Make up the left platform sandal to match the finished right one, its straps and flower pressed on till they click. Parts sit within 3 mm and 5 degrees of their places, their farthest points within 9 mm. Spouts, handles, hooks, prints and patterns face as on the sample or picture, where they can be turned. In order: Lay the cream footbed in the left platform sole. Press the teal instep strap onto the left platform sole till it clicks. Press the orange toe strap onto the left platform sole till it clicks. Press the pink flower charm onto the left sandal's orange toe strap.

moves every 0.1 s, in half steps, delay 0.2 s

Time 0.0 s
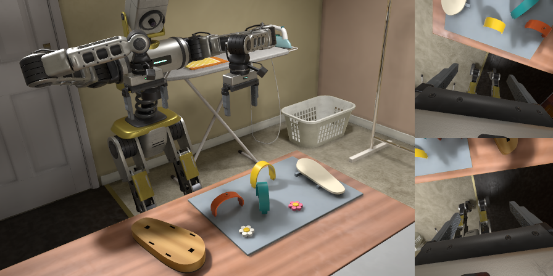C526 R448608531500600500422500438110e378565517 L520620557500600500422500438110e547575623

hold
B501500503
B504500512
B507500525
B511500538
R504500501 B514501548
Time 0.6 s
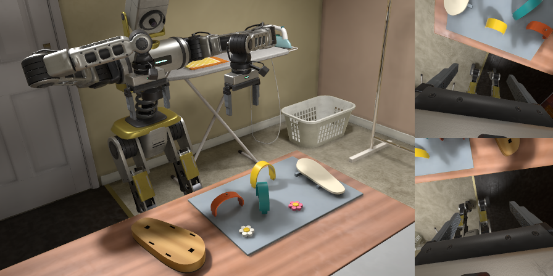C526 R452608531500600500424500435110e383565514 L524620559500600500424500435110e549575626

L502500502 B516501557
B518501565
L502500502 B520501571
B521502574
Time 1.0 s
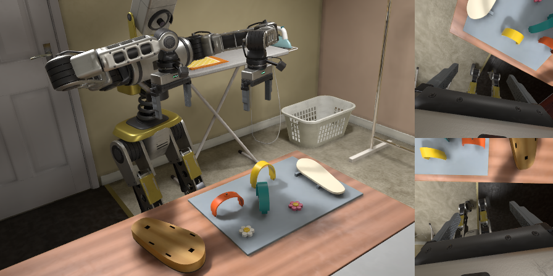C526 R474608531500600500436500423110e409565503 L539620571500600500436500423110e552575641

B522502576
B522501576
B521501573
B519501567
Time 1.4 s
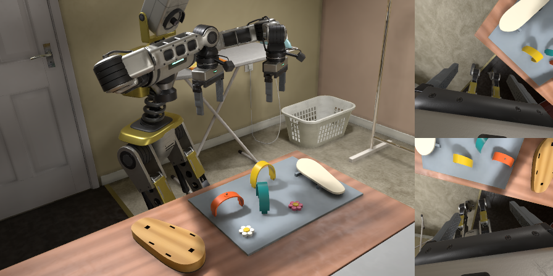C526 R503608537500600500455500411110e445565495 L557620591500600500455500411110e554575663

B517501560
B515501552
B512501543
L500500498 B509500531
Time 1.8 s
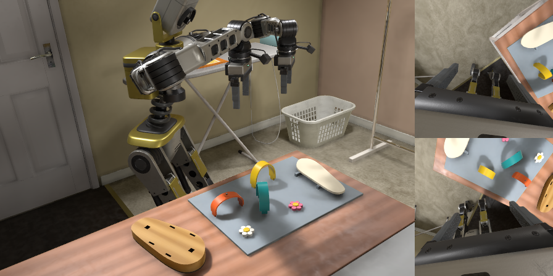C526 R524608547500600500473500404110e476565494 L568620610500600500473500404110e551575680

R498500500 B505500519
hold
R498500498 L498500498
hold
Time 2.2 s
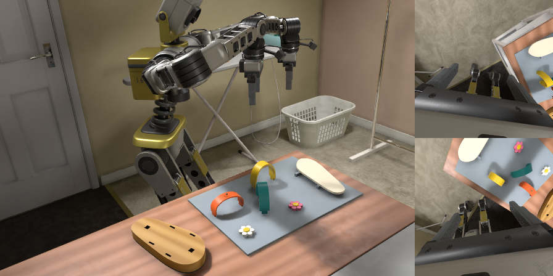C526 R531608551500600500479500402110e486565496 L571620617500600500479500402110e549575685

hold
R500500500 L500500500
hold
hold
R513514494500508500491
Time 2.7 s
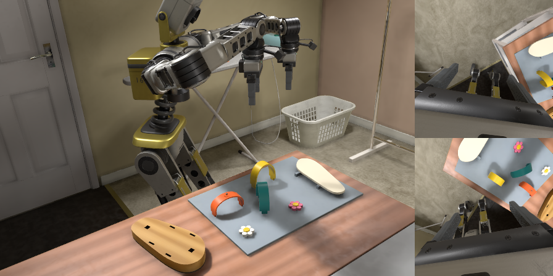C526 R531608551500600500479500402110e486565495 L570620616500600500479500402110e549575685

R529530489500516500500
R546548484500524500500
R559562479500532500500
R566570476500538500500
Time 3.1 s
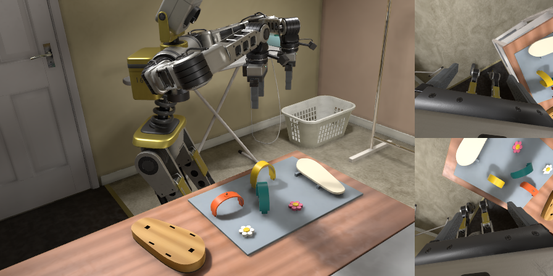C526 R536614549500600500469500405101e488568496 L570620616500600500479500402110e549575685

R570572477500540500500
R570572477500540498500e535522517
R570572475498538498500e535520519
R570572475498538498500
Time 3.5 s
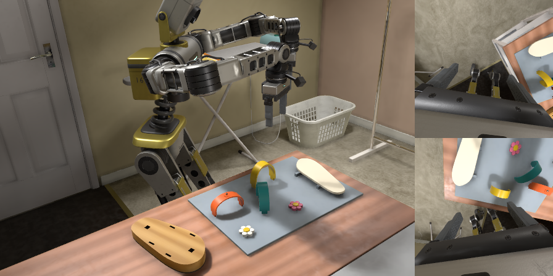C526 R551630544499600500442500418101e495573498 L570620616500600500479500402110e549575685

R570574475500540500500
R572572475500540500500
R570572475500538498500
R568568476500538498500
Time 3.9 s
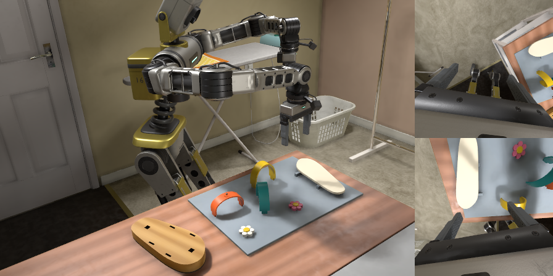C526 R567646538499600500421499439101e504580504 L570620616500600500479500402110e549575685

R561562479500534498500
R548548485498526498500
R532532490498518498500
R515514495
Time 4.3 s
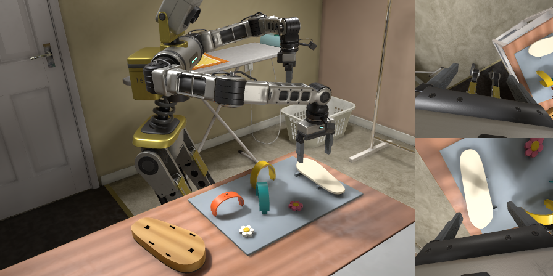C526 R579659534499600500408499460101e512588512 L570620616500600500479500402110e549575685

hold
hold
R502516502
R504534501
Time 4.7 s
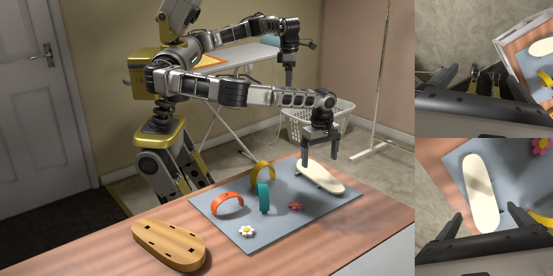C526 R581661533500600500407500463101e514590514 L570620616500600500479500402110e549575685

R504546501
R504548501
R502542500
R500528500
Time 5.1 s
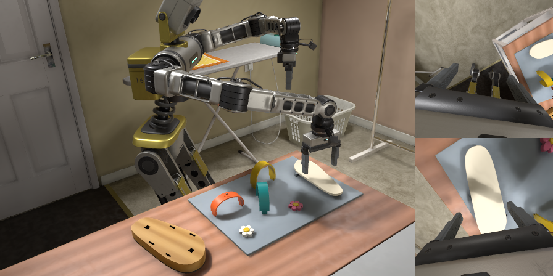C526 R582670533500600500407500463101e515594516 L570620616500600500479500402110e549575685

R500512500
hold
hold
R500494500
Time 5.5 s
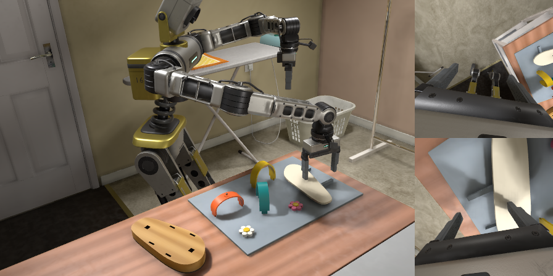C526 R582673533500600500407499463101e515596517 L570620616500600500479500402110e549575685

R494478497502500498500
R481460484503502494500
R465454471504502491500
R454462463506500489500
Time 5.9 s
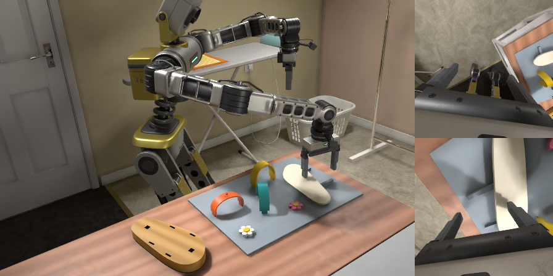C526 R580668532501600501407501464101e513593513 L571621617500600500479500402110e549575685

R452474462506500489500e435476437
R463484469506500491500e449484456
R475492479
R490496490
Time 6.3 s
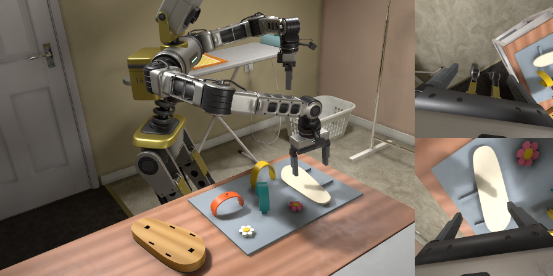C526 R571662524509599505407510464101e500588500 L570620616500600500479500402110e549575685

R496500497500500500500
hold
hold
R494514499501496492500
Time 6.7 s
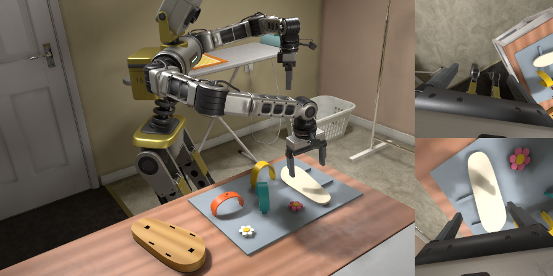C526 R569662523510599505407511464101e498588498 L570620616500600500479500402110e549575685

R488528498505494487500
R489544496505494487500
R494552497504494489500
R498546500
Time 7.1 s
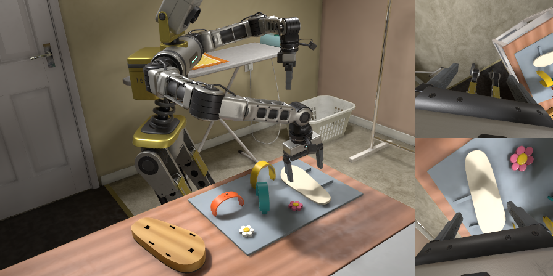C526 R568667522517598508410519461101e493591496 L570620616500600500479500402110e549575685

R500530500
R500514500
R500504500
hold
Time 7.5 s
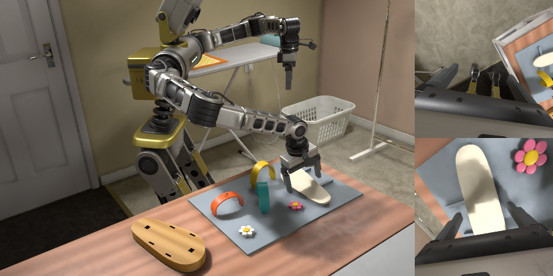C526 R567674522519598509411521460101e493594496 L570620616500600500479500402110e549575685

hold
R500502500500500498460
R500502500500500498460
R500502500500500500460
R500500500500500500490
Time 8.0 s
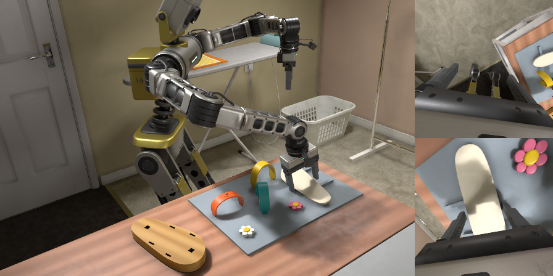C526 R567674522520598509411522460073e493594495 L570620616500600500479500402110e549575685

R500490500500500500490
R500470500500500500490
R500444500500512500500
R498424498500532502500
R490416490499546504500
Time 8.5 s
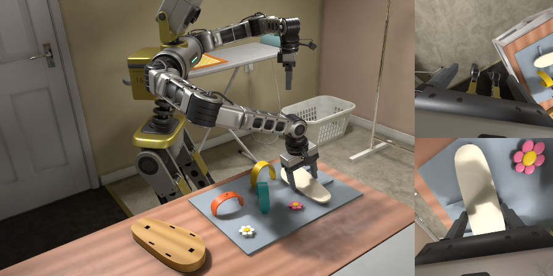C526 R567670522520598509411522461073e491592495 L570620616500600500479500402110e549575685

R475418483499550506500e478458490
R454432473499550506500
R436454463501550504500
R425478455501552504500
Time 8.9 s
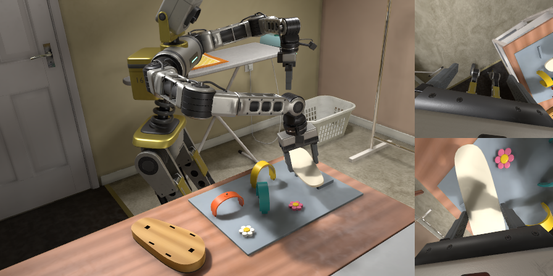C526 R563653519519598502402519493073e485584492 L570621616500600500479500402110e549576685

R420496452501552504500
R417504454501552506500
R417504454501552506500
R417506454501550504500
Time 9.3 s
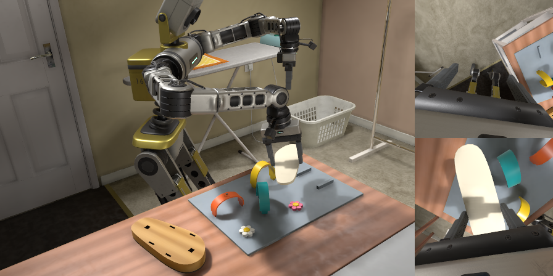C526 R547648509515599495406516531073e469584486 L570620616500600500479500402110e549576685

R417506454503550505500
R419506454503552505500e421510499
R419504456504552503500
R417506456504550503500
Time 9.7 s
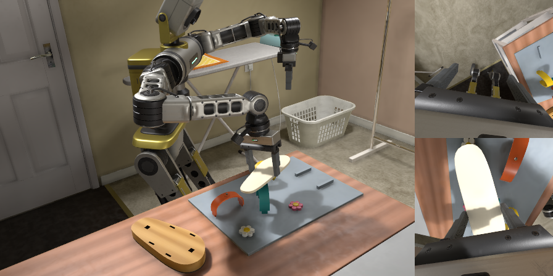C526 R528650499510599492425512565073e452587485 L570620616500600500479500402110e549575685

R417506456504550503500
R419504456504550503500
R419506456504550503500
R417506456504550503500
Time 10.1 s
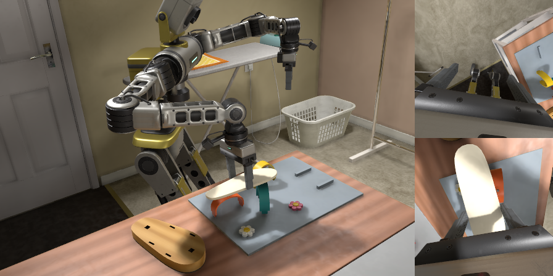C526 R510651489505600492456509589073e434591488 L570620616500600500479500402110e549575685

R419506456504552503500e433522530
R419506456504552503500
R421506456504550501500
R419504456504550501500
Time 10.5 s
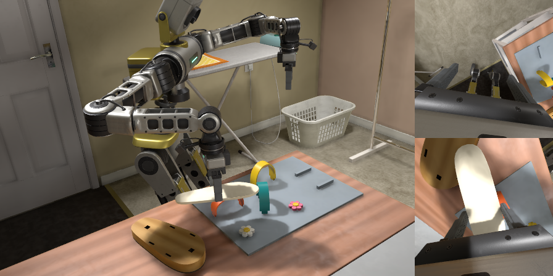C526 R492652480501600494493506600073e419595494 L570620616500600500479500402110e549575685

R419504456504550499500
R421510456504552499500e457514535
R423520457504552499500e466514530
R434534463502546500500e475512524
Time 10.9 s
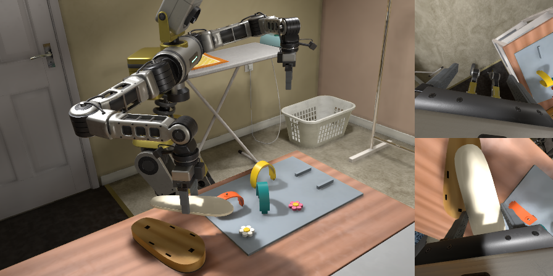C526 R474653470500600498532502595073e408598502 L570620616500600500479500402110e549575685

R454548475502538500500e485510515
R474550485500526498500e495508507
R489542494500512500500e497506504
R498526500e502508500
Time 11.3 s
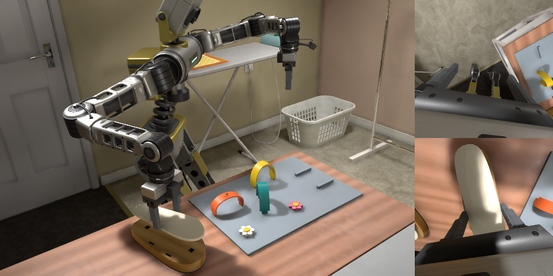C526 R462662463500600501561499580073e404600505 L570620616500600500479500402110e549575685

R502510500e502502498
hold
hold
hold
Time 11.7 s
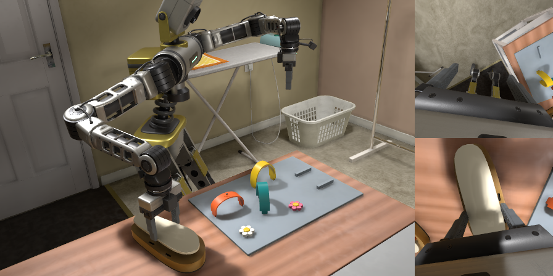C526 R461667462500600500563500578073e404601505 L570620616500600500479500402110e549575685

R502502500498500500500
R504506499496500501500
R502506498
R502506500
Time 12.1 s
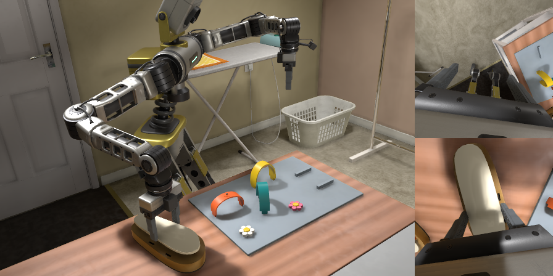C526 R462667462500600499563501578073e404601505 L570620616500600500479500402110e549575685

R500510500
R500512500
R500512500
R500514500
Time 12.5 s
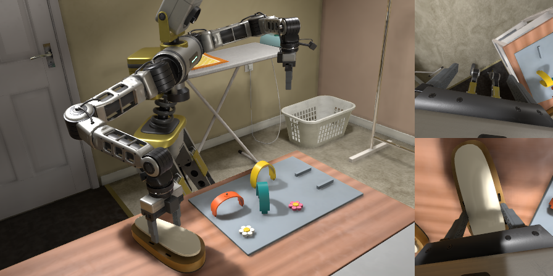C526 R462669462499600499563502578073e405601505 L570620616500600500479500402110e549575685

R500514500
R500516500
R500506500
R500502500
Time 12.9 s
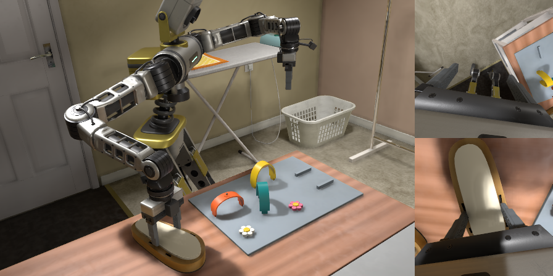C526 R462671462500600499563501578073e405601504 L570620617500600500479500402110e549575685

R500500500
hold
hold
R500500500500500502513
hold
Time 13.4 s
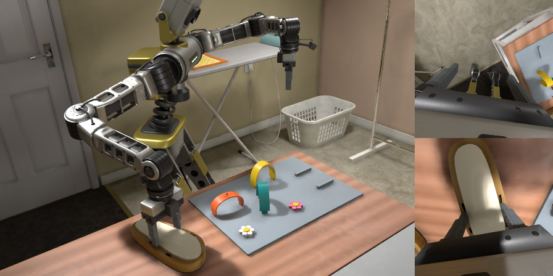C526 R462671462500600499563501578073e405601505 L570620616500600500479500402110e549575685

hold
hold
R502490500
R502472500e497504504
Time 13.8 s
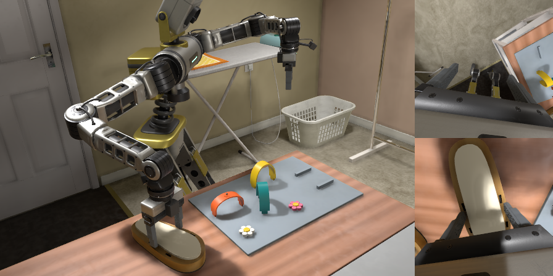C526 R462671462499600499563502578086e405600504 L570620616500600500479500402110e549575685

R513458509500486500500
R533454519500466500500
R554462529500448500500
R565472533502438500500e527490475
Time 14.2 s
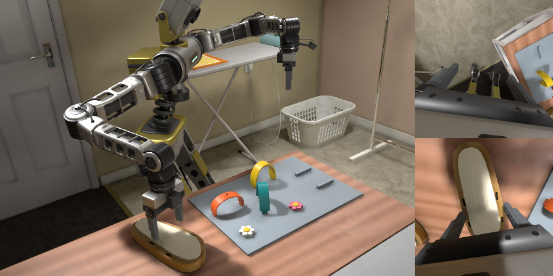C526 R465663464499600498553502585086e406599504 L570620616500600500479500402110e549575685

R568482537502436500500e534494472
R570486538500434498500e540496471
R570488538500434500500
R570490538502436500500
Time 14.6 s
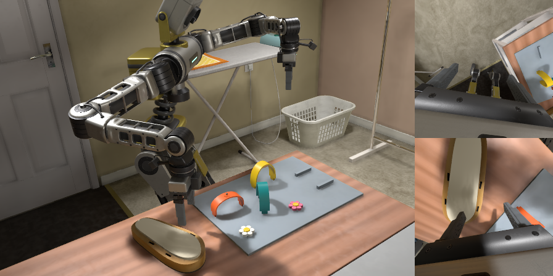C526 R480658472500600498507502600086e413598498 L570620616500600500479500402110e549575685

R570492540502436500500
R570490538500434500500
R572488538500434500500
R570490538502436500500
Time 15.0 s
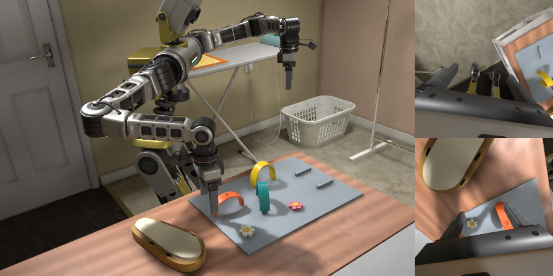C526 R495656481500600499458501591086e424594491 L570620616500600500479500402110e549575685

R570490538502436500500
R570490538502436498500
R570490538500434498500
R570490538500434500500
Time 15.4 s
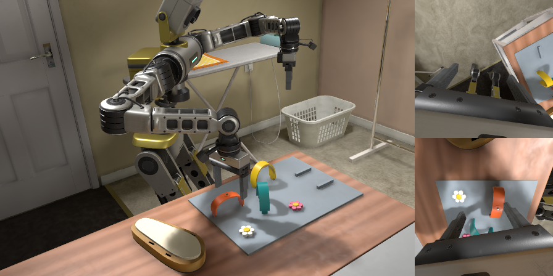C526 R511654489500600500420500560086e439590486 L570620616500600500479500402110e549575685

R568490537500438500500
R565490535500440500500e571480499
R554490529500450500500e558476503
R537492519500464500500e542486502
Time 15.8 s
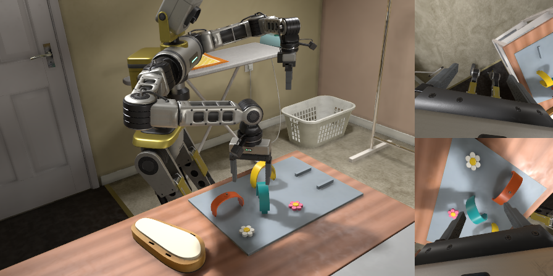C526 R526652497500600500401500516086e456586485 L570620616500600500479500402110e549575685

R520496512500480500500
R507500505
R502500500
hold
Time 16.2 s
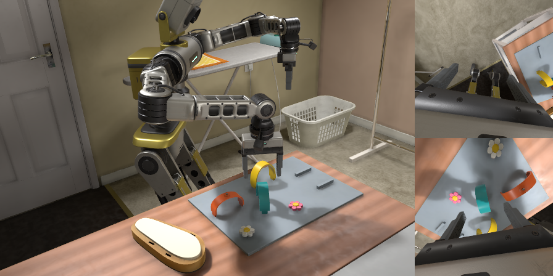C526 R531651501500600500400500498086e462584485 L570620616500600500479500402110e549575685

hold
R500514500500500500470
R500528500
R500538498
R500542498
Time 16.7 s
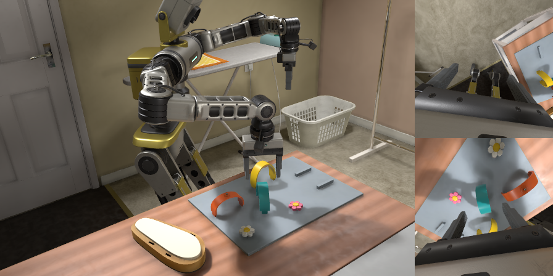C526 R531654500500600500400500498056e462585485 L570620616500600500479500402110e549575685

R500534500
R500522500500500498500
R498512500
hold
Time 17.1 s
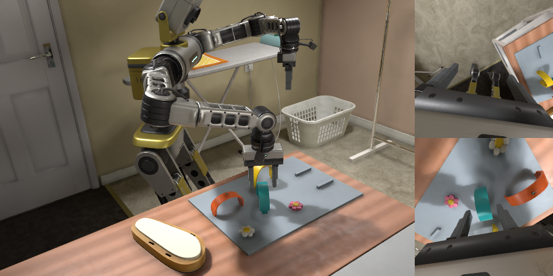C526 R531661500500600500400500498056e463587485 L570620616500600500479500402110e549575685

R500500500
hold
R500500500500500500460
R500500500500500500460
R500500500500500500460
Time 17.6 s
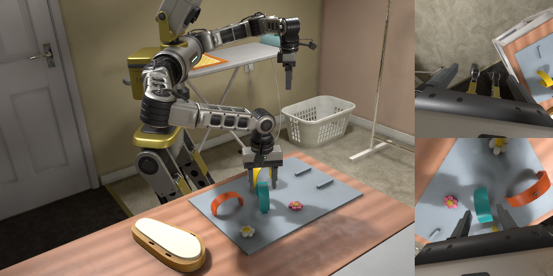C526 R531661500500600500400500498047e463587485 L570620616500600500479500402110e549575685

R500500500500500500490
R500496500500500500490
R500480500500500500490
R500460500
